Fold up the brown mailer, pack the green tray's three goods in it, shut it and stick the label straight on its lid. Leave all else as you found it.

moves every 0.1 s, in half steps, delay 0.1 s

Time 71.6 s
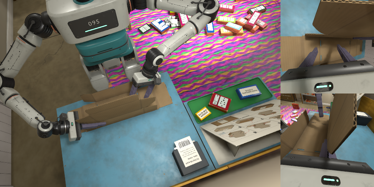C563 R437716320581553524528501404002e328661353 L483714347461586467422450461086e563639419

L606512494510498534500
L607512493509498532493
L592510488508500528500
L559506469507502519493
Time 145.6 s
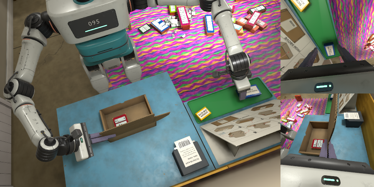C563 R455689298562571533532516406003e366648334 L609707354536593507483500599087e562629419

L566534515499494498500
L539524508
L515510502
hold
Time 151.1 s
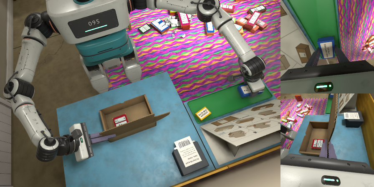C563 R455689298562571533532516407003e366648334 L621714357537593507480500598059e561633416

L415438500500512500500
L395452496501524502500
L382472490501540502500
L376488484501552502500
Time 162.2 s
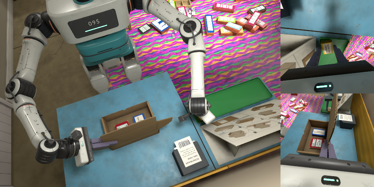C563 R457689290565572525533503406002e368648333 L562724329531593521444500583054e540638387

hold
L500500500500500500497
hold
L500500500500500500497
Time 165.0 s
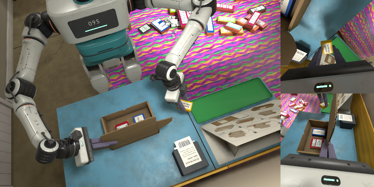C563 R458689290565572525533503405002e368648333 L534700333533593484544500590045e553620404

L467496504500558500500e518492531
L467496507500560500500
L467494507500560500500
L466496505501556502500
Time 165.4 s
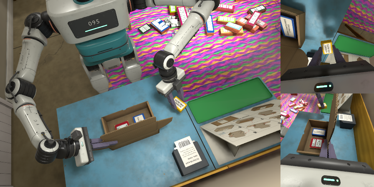C563 R458689290565572525533503405002e368648333 L526698334523593471579500561045e557619411

L464496504501548502500
L452500495500538500500
L433502484500526500500e481492467
L412504471500516500500e460486438
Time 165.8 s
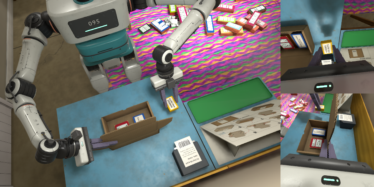C563 R458689290565572525533503405002e368648333 L515698333513593465594500535045e556619410

L395506458e441488415
L384510453e425494405
L384508453e418496412
L401506461
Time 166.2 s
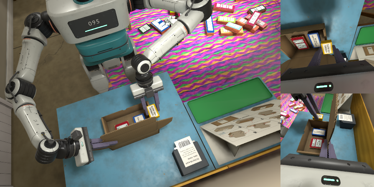C563 R458689290565572525533503405002e368648333 L491700323512593465594500533045e541617391

L427504471
L456502483
L483502492
L498500497
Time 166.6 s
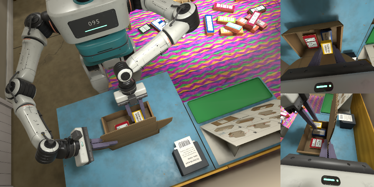C563 R458689290565572525533503405002e368648333 L480701319512593465594500533045e532618383

hold
hold
hold
L501526494
L504552491
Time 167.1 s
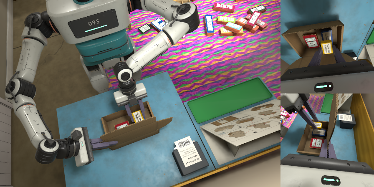C563 R458689290565572524533503405002e368648333 L480701319512593465594500533045e532620383

L504556491
L503544493
L501534497
L500526500
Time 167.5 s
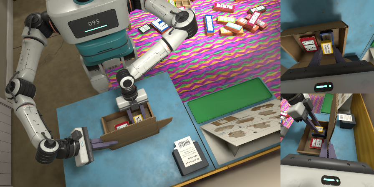C563 R458689290565572525533503405002e368648333 L481712317512593465594500533045e531625381

L500514500
hold
hold
hold
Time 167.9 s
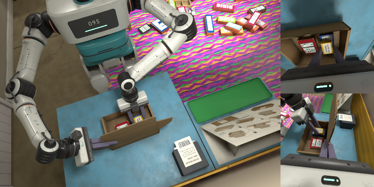C563 R458689290565572525533503405002e368648333 L481715317512593465594500533045e531627381

L499500498500500500512
hold
L500500500
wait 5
L500488500
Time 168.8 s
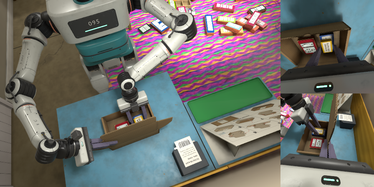C563 R458689290565572525533503405002e368648333 L481715317512593465594500533057e531626381

L500466500
L498444501e504466510
L499430506e503456512
L500440507
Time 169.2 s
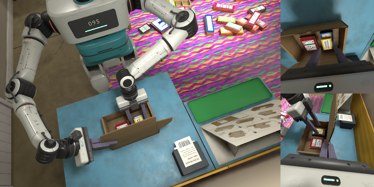C563 R458689290565572525533503405002e368648333 L481704318512593465594500533057e532620383

L499472503
L500496500
hold
hold
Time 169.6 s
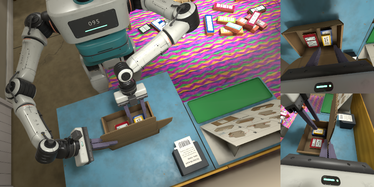C563 R458689290565572525533503405002e368648333 L481700318512593465594500533057e532618384

L500476500497514502494
L503450501493530504500
L507424500492544505500
L508406502490554506500
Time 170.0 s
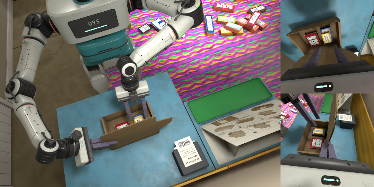C563 R458689290565572525533503405002e368648333 L481690318502591459599504513052e539615390

L508398502489560509494
L506396498488562510500
L500398486483560511494
L493400471480558513500e520508523
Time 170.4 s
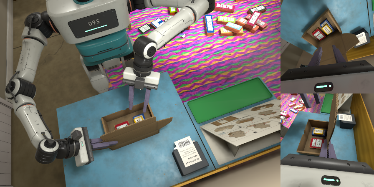C563 R458689290565572524533503405002e368648333 L482667318475586455594510467040e550615403

L487404458478556514494
L486408452476554515500
L487428447477546512494
L490450435479538508500
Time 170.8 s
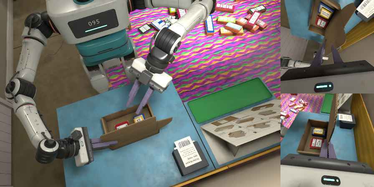C563 R458689290565572524533503405002e368648333 L480647308449574456573510432028e549619400

L493474414482530505494
L494496402482522502500
L490522418484514501494
L485542443487510501500
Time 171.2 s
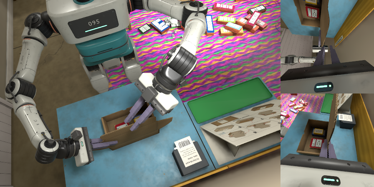C563 R458689290565572525532503405002e368648333 L478645289439567458559503419016e538623387

L479560471492506503494
L472568494495502503500
L473546524497500502497
L481516548498502501500
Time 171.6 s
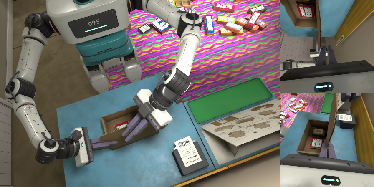C563 R458689290565572525533503405002e368648333 L472657288436564457556501417004e539631386

L485502550500504500497
L486506542500506500500
L486516545500512500500e520502520
Re503498501 L483528551502518499500e516510518
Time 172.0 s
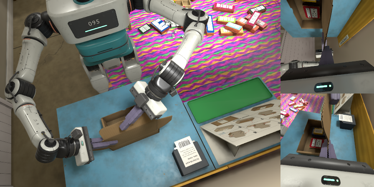C563 R458689291566572524534500406002e367648333 L469659297434563459552499415000e545631392

L483546551504520500500
L486560542504520500500
L491562530503518498500
L495556518503514498500
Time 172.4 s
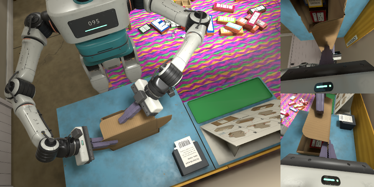C563 R458689291566572524534501406002e367648333 L466668306430563468541499409000e547638394

L499536506
L502518499
hold
hold
R499504498503502501522 L519490511502502499540
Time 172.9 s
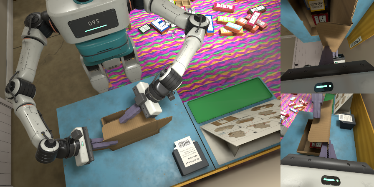C563 R458689290566572524533501406002e368648333 L466672306429563470539499408000e547640393

L542466521503502498500
R499504498 L574446526505500492500
L595436529506498487500
R502500499500500500500 L604440529508498483500
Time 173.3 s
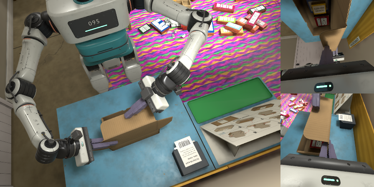C563 R457690290565572524532503405023e368648333 L477663311431566471538500408002e552634400

L602452525509498480500
L590478511506500480500
R497498499 L582506498503504482500
R481496493496500509500 L585534484497508481500e495492492
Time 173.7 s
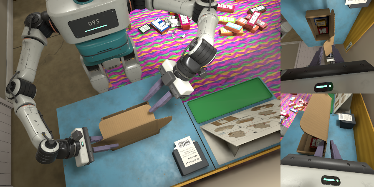C563 R458690290565572524533502405024e368648333 L498656315441576474539499408040e553628402

R464494488492500521500 L591554475496510479500e492498491
R453494485491498530500 L579558475497510481500
R446494482490498533500 L556556481500506481500
R445490481489498535500 L522564486509502480500
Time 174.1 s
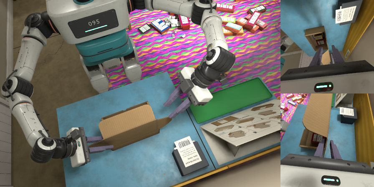C563 R449689287552583520533502406024e369641333 L516666311451584476531492405040e551628399

R446488482488498541500 L493572493518500479500
R451490484487500539500 L483566496521500477500
R460492485488500534500 L486554497518498476500
R476494492494498520500 L487538499515498479500
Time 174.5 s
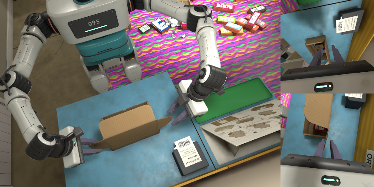C563 R438686283527596512533503405024e373632332 L516681309464593488530499405040e544629391

L490528499513500480500
L496516498
L497504499502500496500
hold
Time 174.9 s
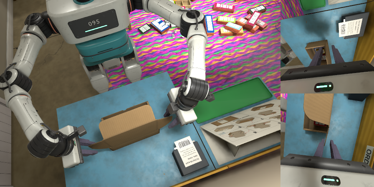C563 R436686283521597511533503406024e375631333 L514686309475597495530503405040e539628386

hold
L500500500
hold
R500500500498500501496 L500500500500500500496
hold
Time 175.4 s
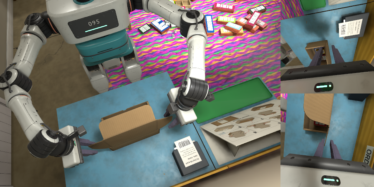C563 R436686283521597511533503406024e374631333 L514686309475597495531503405040e539628387

hold
hold
L500500500500500500496
R500500500502500499496
